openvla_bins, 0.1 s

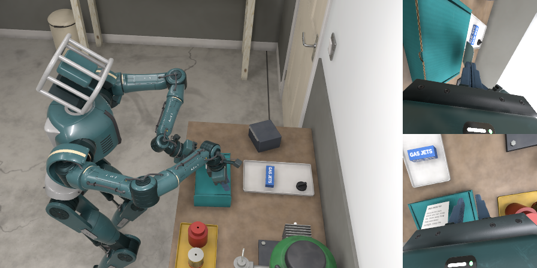R 98 196 1736, 32 66 68, -3 72 -69, 27. L 20 110 1808, 86 36 36, 50 -59 -64, 0. Base. Camera 1547, 1 -69 -73

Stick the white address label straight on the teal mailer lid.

128 128 128 128 128 128 62 127 130 133 128 129 129 6 128 128 128
